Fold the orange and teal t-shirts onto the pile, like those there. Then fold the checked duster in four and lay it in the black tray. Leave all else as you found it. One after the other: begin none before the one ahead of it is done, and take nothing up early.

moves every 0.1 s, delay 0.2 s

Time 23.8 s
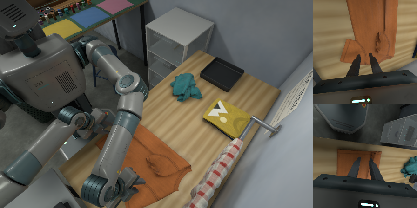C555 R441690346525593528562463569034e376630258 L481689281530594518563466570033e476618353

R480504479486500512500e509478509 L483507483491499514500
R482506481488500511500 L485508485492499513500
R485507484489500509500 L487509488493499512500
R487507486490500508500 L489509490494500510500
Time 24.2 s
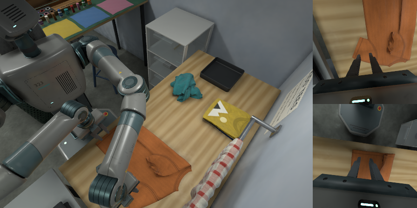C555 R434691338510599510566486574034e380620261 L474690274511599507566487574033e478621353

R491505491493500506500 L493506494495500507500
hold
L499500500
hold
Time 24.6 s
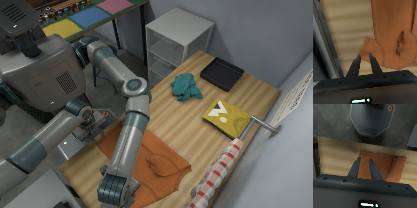C555 R430693333501600500566499575034e382616264 L471694270500600501567499574033e480625354

hold
R499505500 L499504501
R498511500 L499510501
R497518499 L499517500
R497521499500500499497 L498521499
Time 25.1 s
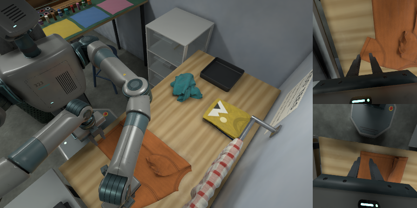C555 R430694333500600500566500575034e383616264 L470694270500600500567500574033e481626355

R497521499 L498521499
R497517499 L498517500
R498511500500500500500 L499510501e498506498
Le498500499
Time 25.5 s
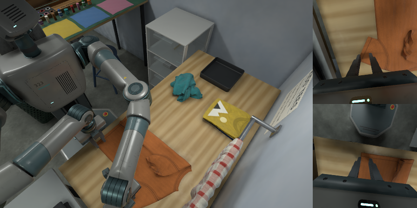C555 R429701332500600500567500575031e383622263 L470701269500600500567500574033e480630354

hold
R500499501
hold
hold
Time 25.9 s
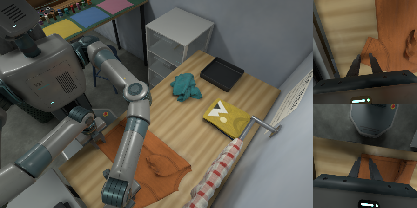C555 R428704332500600500567500575031e383624262 L470703269500600500567500574033e480631354

hold
L500500501
R500501501 L500501501
R500502501 L500503501
R499503501 L499503501
R499502501 L499503501
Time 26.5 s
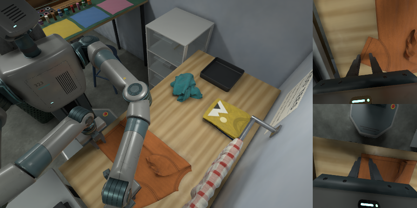C555 R429704332500600500567500575031e383624262 L470704269500600500567500574033e480631354

R499502501 L499503501
R500502501 L499503502
R500502501
R500502500
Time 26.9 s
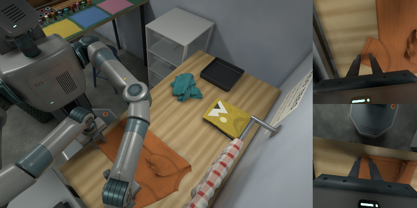C555 R428705332500600500566500575031e383625262 L470705269500600500567500574033e480631354

hold
R500502501 L500503502
R501502502 L501503502
R501502502500500500496 L501502503500500500495
R502502503 L502502504
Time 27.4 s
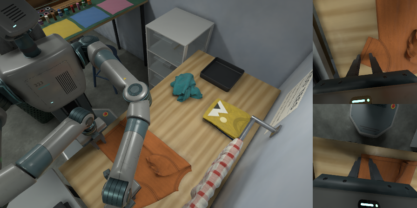C555 R429705332501600500566499575031e383625262 L470705269500600500567500574033e480632354

R501501503500500501495 L502503505500499499490
R502502503 L502502504500499500495
R501502503500500500496 L503502504501500500497
R502501503 L503502504
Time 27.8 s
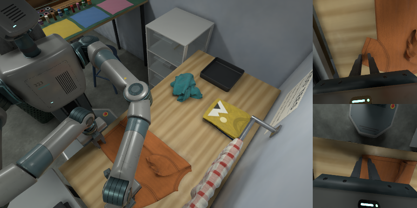C555 R429705333501600500566499575022e383625263 L470705270500600500567500575022e481631355

R501501503500500500495 L503502504501500500495
R502502503 L503503505
R501502503499500501496 L503502505500500500495
R502502503 L503502505
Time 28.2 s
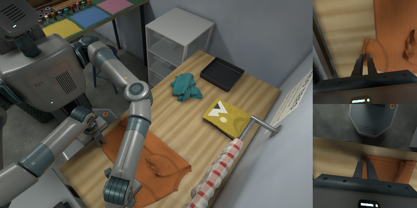C555 R430705333501600500566499575013e384625263 L471705270500600500567500575014e482632355

R501502503500500500497 L503502504500500500497
R502502503 L503503504
R501502503
L502502503
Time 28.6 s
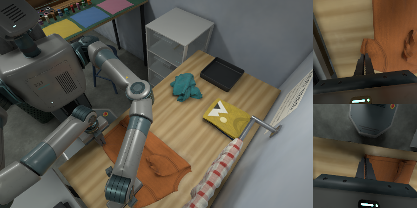C555 R430705334500600500566500575005e385625264 L472705271500600500567500575005e483631356

hold
R500501502
L501503502
hold
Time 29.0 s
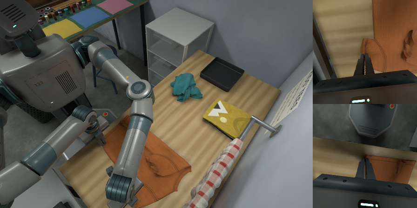C555 R431705334500600500567500575005e385625264 L472705272500600500567500575005e483632356

R500502502
L501502502
hold
hold
R500501501 L501503502
hold
hold
L501502502
R500502501
hold
L501503502
hold
hold
R500501501
L501502502
R500502501
L501503502
hold
R500501501
L501502502
R500502501
L501503502
hold
R500501501 L501502502
hold
L501503502
R500502501
hold
L501502502
hold
R500501501 L501503502
hold
hold
R500502501 L501502502
hold
hold
L501503502
R500501501
hold
hold
R500502501 L501502502
hold
hold
L501503502
R500501501
hold
L501502502
R500502501
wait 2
R500499502498500502500 L502494504499500501500
R500496502496500503500 L504486505497500502500
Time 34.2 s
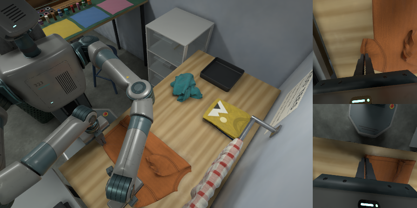C555 R431705334500600500566499575005e386625264 L472705272500600500567500575005e483632356

R501494503495500504500 L506477507495500504500
R501492504494501505500 L506473509494500505500
R501491505494500505500 L507472511494500505500
R502491505494500505500 L509473512494500506500
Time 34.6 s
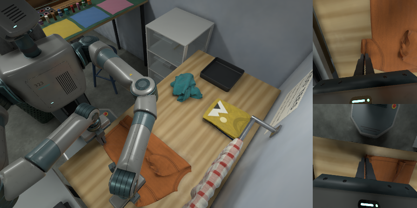C555 R431704335497600496566505575005e388624266 L474700273497600496566505575004e487630359

R504491506494500505500 L514474516493500506500
R505492506493500506500 L518474521493500507500e527494534
R507492508493500506500 L522477527492500507500
R507493510493500507500 L524479530492500507500
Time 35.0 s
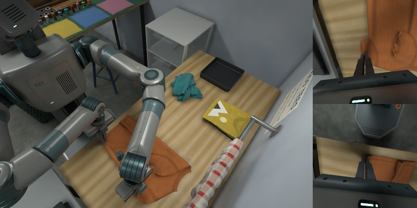C555 R432701336491599489566514574005e395620272 L477691277490599488566515574004e495627368

R508493511493500506500 L526483532492500507500
R508494511492500506500 L528486534492500507500
R509496511492500506500 L529492535492500508500
R509498512492500507500 L530497536492500508500e523515552
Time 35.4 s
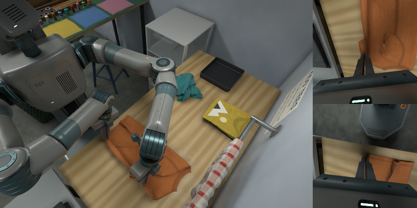C555 R435699339483597481564526572005e403617280 L486684287482596479564528572004e506627384

R509500512492500507500 L529503535492500508500e520517551
R508500511492500506500 L528506533492500507500
R508501510492500506500 L524510531492500507500
R506503509493500506500 L522515528492500507500
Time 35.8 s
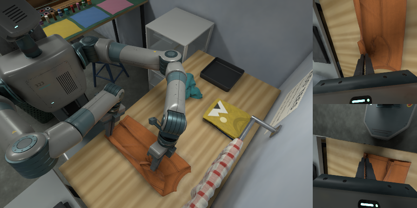C555 R439698343474593472562538569004e412616291 L497684299473591470561541568004e515631402

R505504507493500506500 L518518523492500507500
R504504506494500505500 L515520518493500507500
R503504505494500505500 L511521513493500506500
R501504504494500505500 L507522510493500506500
